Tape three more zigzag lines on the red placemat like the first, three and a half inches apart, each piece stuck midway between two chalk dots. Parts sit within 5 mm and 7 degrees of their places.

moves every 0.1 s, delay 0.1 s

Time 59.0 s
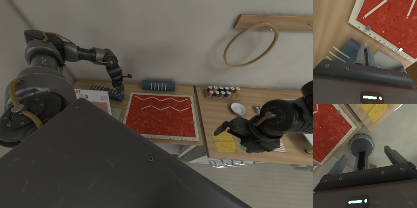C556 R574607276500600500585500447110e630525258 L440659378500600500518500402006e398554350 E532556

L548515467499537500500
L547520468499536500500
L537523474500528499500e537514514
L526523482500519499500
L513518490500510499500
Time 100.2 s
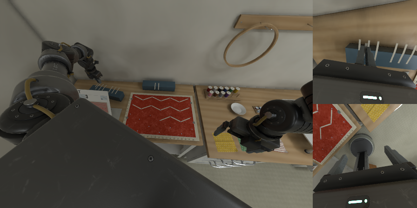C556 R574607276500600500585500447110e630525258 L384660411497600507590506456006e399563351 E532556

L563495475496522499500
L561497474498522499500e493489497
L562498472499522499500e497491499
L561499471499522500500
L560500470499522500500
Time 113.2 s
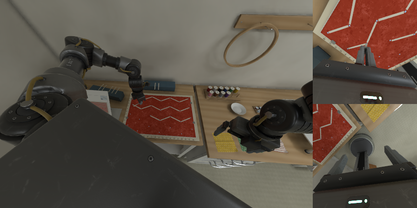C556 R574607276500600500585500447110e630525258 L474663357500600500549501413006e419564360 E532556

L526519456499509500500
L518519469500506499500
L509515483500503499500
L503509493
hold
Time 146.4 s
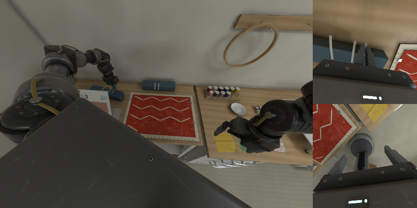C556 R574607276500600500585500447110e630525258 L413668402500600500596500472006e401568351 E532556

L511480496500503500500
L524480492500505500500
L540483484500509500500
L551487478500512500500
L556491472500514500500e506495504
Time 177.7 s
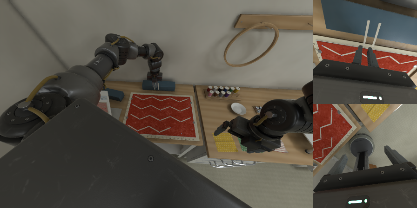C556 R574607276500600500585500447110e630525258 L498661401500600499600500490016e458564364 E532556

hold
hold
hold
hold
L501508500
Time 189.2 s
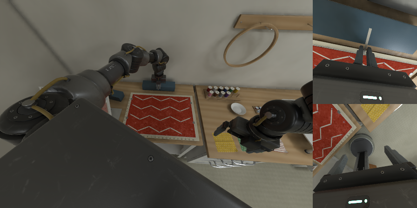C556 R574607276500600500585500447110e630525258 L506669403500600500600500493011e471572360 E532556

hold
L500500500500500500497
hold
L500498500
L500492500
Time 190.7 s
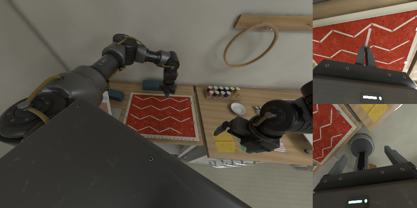C556 R574607276500600500585500447110e630525258 L522657368500600501589500454006e466563363 E532556

L528504439499521500500e534503491
L528505440500521500500
L527506441500520500500
L528508441500520500500
L528511441499519500500
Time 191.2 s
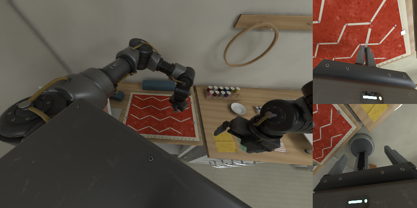C556 R574607276500600500585500447110e630525258 L536659337500600501567500425006e482566358 E532556

L527515442499519500500e545513473
L525518445500518500500
L520521456500515500500
L514522470500510500500
L507516485500505500500
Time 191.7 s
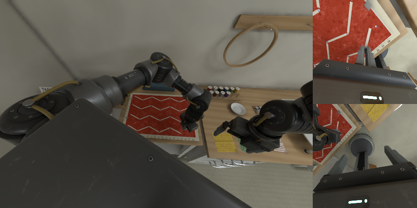C556 R574607276500600500585500447110e630525258 L548669312500600500542500409006e503573345 E532556

L502510495
hold
hold
hold
L500507500500501499500
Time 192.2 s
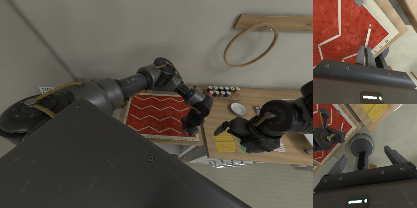C556 R574607276500600500585500447110e630525258 L549672309500600500539500408006e506577341 E532556

L500515500
L499516501
L499510501500500500510
L500504500
hold
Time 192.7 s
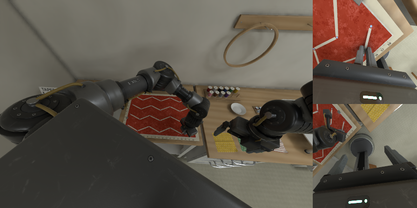C556 R574607276500600500585500447110e630525258 L549678309500600500538500408016e505581340 E532556

hold
L499499500
L497495502500500501500
L496491503500500502500
L495494505500500502500
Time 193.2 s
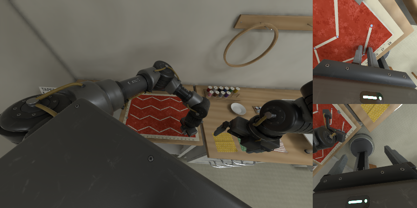C556 R574607276500600500585500447110e630525258 L549676309500600500538500408016e505580340 E532556

L493502507501500502500
L494509506501500502500
L498511502
L500507500501500499500
L501504499501500498500
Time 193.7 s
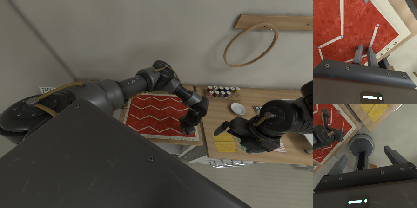C556 R574607276500600500585500447110e630525258 L547678312497600501538502408016e505580341 E532556

L501504499501500497500e498500502
L501504499501500497500
L501503500501500497500
hold
L501499500
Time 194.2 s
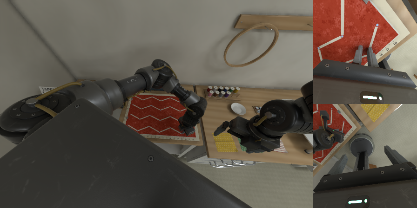C556 R574607276500600500585500447110e630525258 L547678312502600503538502408016e504580342 E532556

L504495501
L515495506
L525498510
L520504508
L509507503500500501500
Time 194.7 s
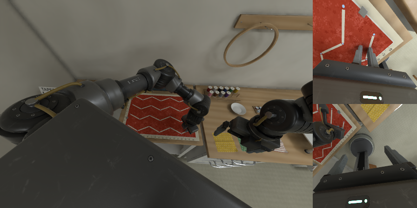C556 R574607276500600500585500447110e630525258 L553676314502600503538502408016e506579341 E532556

L501506500
L500503500499500502500
L500503500499500503500
L500503500499500504500
L500499500
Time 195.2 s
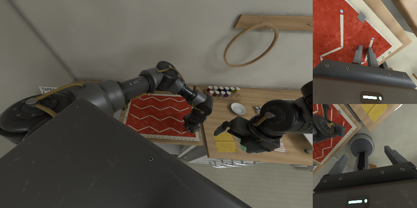C556 R574607276500600500585500447110e630525258 L555678315498600502538502408016e509579338 E532556

L502496501
L508496503
L513498505
L510503504500500499500
L504506502
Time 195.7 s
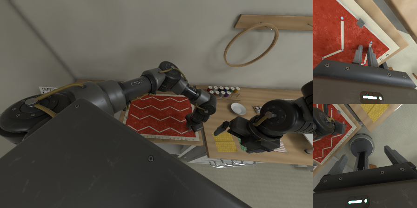C556 R574607276500600500585500447110e630525258 L558677316497600502538503408016e511578336 E532556

L500506500
hold
hold
hold
L500495500499500499500
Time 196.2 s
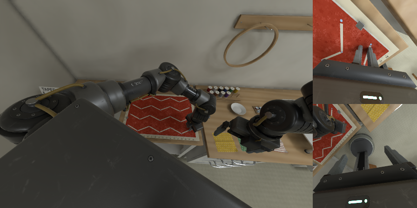C556 R574607276500600500585500447110e630525258 L558678316498600501538502407016e511579336 E532556

L499486499499501497500
L495473497499502498500e494480513
L488463493499504499540
L480456487500507500540
L473452482500509500540e493460515
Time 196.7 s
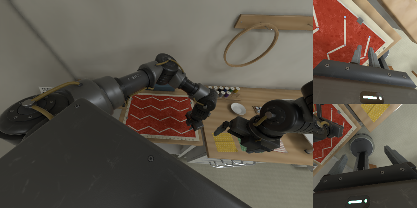C556 R574607276500600500585500447110e630525258 L555666314501600500534499406029e508572341 E532556

L468452479500511501540e494453513
L465452477500512501530e497447508
Re500500500 L462454476500513501500e496451505
L462456477499512501500e494455504
L468465480499510501500e497459499
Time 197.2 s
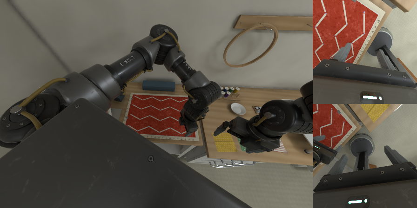C556 R574607276500600500585500447110e630525258 L541645304501600501517500401080e505550346 E532556

L477474485499508501500e501464494
L487487492e501480495
L495495497500502501500e500494499
hold
L500500500
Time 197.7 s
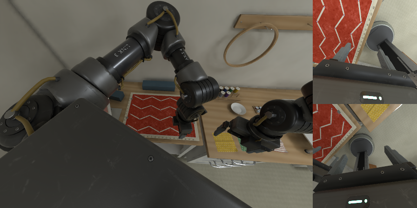C556 R574607276500600500585500447110e630525258 L531633298501600500505500400080e504536346 E532556

hold
hold
hold
hold
hold
hold
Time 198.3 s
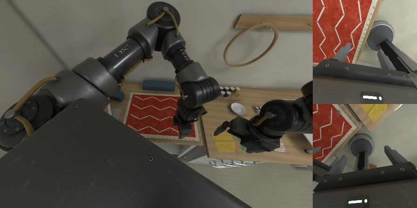C556 R574607276500600500585500447110e630525258 L531633298500600500505500400080e504537346 E532556

hold
hold
hold
hold
hold
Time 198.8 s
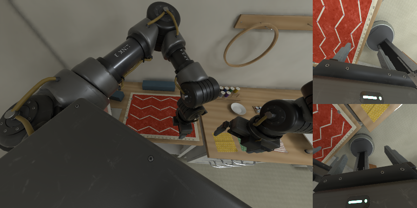C556 R574607276500600500585500447110e630525258 L531633298500600500505500400080e505537346 E532556

done
